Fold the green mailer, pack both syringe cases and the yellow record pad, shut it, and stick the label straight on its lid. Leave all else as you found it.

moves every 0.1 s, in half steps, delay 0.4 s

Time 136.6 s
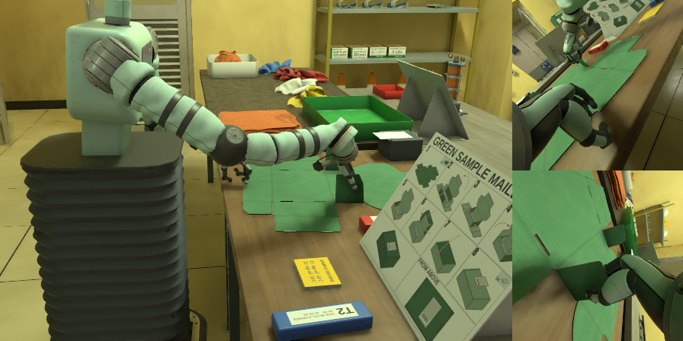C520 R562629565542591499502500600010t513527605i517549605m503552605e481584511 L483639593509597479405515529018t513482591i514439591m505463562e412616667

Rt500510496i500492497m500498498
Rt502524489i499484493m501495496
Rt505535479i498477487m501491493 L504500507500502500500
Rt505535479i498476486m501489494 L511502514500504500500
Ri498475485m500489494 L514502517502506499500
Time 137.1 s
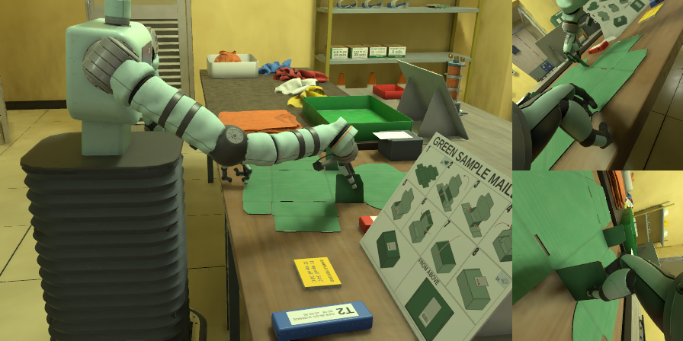C520 R562629565542591499502500600001t513531605i517544606m503545606e481584511 L483639593509597479405515529018t513482591i514439591m505463562e412616667

L515502519502506499500
R497482499 L514502517500506500500
R497464499t506534479i497476486 L512502518500506500500
R497458499 L514502517502504499500
R497460499 L514502517502504499500
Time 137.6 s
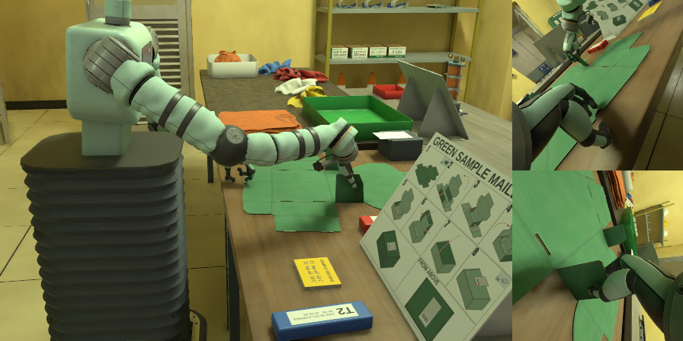C520 R562629565542591499502500600000t513534604i518543606m504545605e481584511 L485640597508598480406515532018t513482591i514439591m505463562e414615670

R498474501 L507500510
R498490501 L502498503
L512498500
L523500499
L528500499
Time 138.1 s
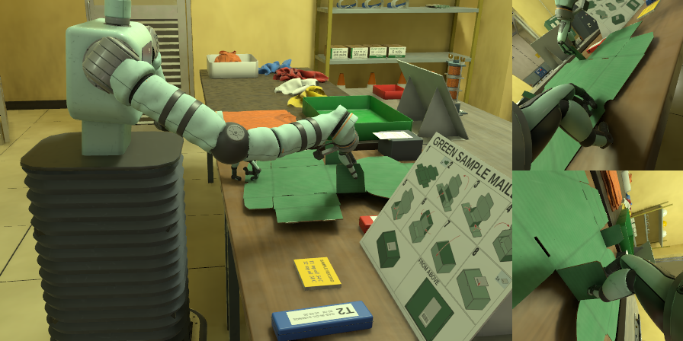C520 R562622565542591499502500600000t512534604i518543606m502544604e481582509 L489641601508598480408515536018t513482591i514439591m505463562e418612676

L526498500i499498501
L516498499e521494503
Lt500499499i500499500
Lt500498498
L500498500i500501500
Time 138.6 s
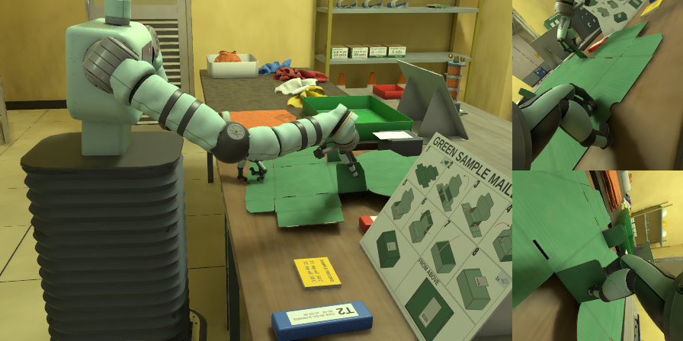C520 R562621565542591499502500600000t512534604i518542605m502544604e482581509 L495642601507598480408514537019t514483591i514439591m505463562e422611676

Lt499497498
Li500501500
Lt499496498
L499496498498500497500
L497494499495498484500t499495498
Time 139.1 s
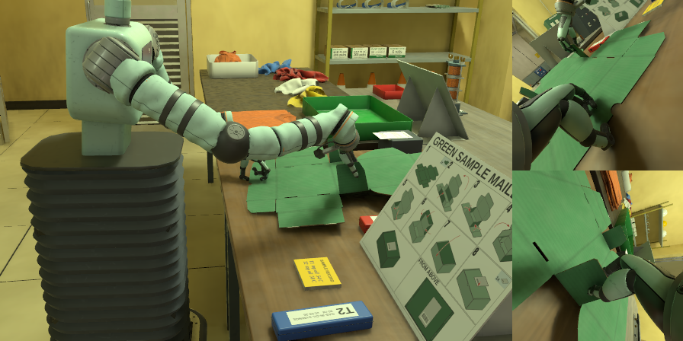C520 R563621565542591499502500600000t512534604i518543605m502544604e482581509 L496642601507598480408514537021t515484591i514438592m505463562e425610676

Ri497475485 L493490500494494473500
R496496501501500504500 L488490500493492467500
R496494501502500506500 L488488500492492465500
R497494499500500507500 L489490502492492465500
R499496498500500507500 L489492502493492467500t500498500
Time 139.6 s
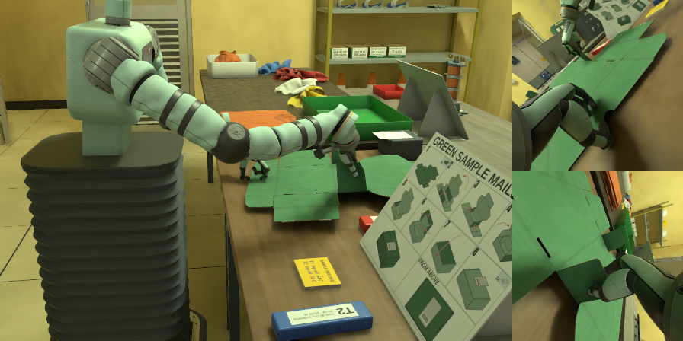C520 R563621565542591499502500600000t512534604i518543606m502544604e482581509 L496641602515596478409523535019t513482590i514439591m505463562e422611676

L493494500496496479500t500499501
hold
L504500499t501501501
L510500501
L514500500t501501501
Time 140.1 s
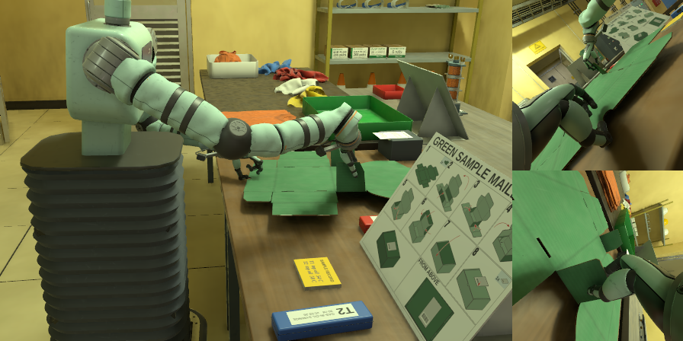C520 R562621565537593499502500600000t512534604i518543606m502544604e483580510 L494638602545585474418551526016t513480589i514439591m505463562e403615672

L513502498
L509502499
hold
R497498502
L504502499
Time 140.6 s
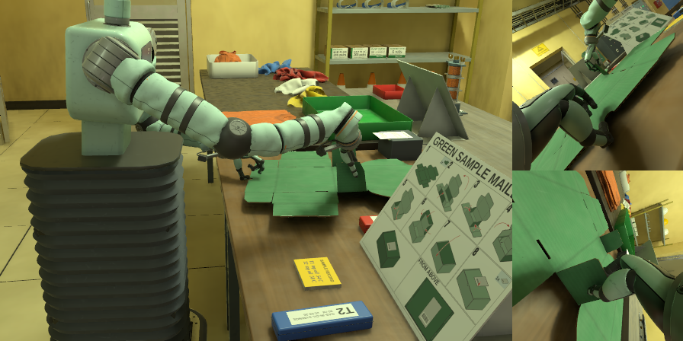C520 R562621565537593499502500600000t512534604i518543606m502544604e483580510 L496638602546585474419552526018t514482591i514439591m505463562e404615671

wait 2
R496506501 Lt499499499
R496518501 L502500499
R497522502500498500500
R495520503501498497500 Lt499499499
R494520502501500497500
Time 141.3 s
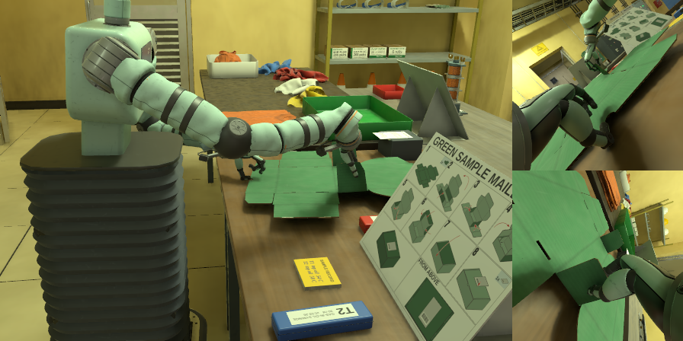C520 R563621565537593499502500600000t512534604i518543606m502544604e483580510 L497638602545585474418552526019t514483591i514439591m505463562e404615671

R494518502t505527486i498480489m502493496
R494510502t502510497i499493497m501498499
Rt500499500i500501500m500501500 Lt499498500
Rt500499500i500501500m499501500
R497498502t500499500i500502500m499502500
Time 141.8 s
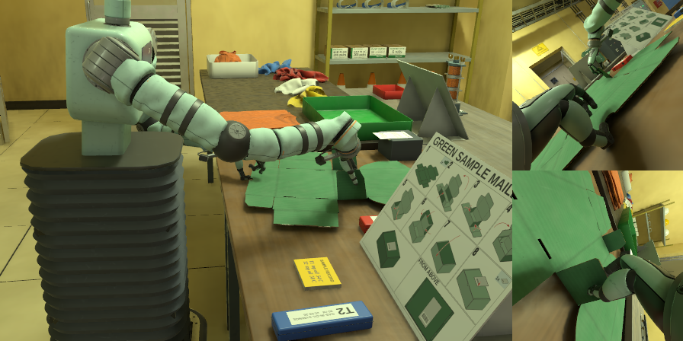C520 R563627565539592499502500600000t512534604i518543606m502544604e482582512 L497638602546585474419552526019t514483590i514439591m505463562e404615671

Rt501499500i500502500m499502500
Rt501496500i500508500m500506500
Rt501489499i500512499m501511500
Rt501487499i500514499m501514500
Rt500490500i500510500m501510501
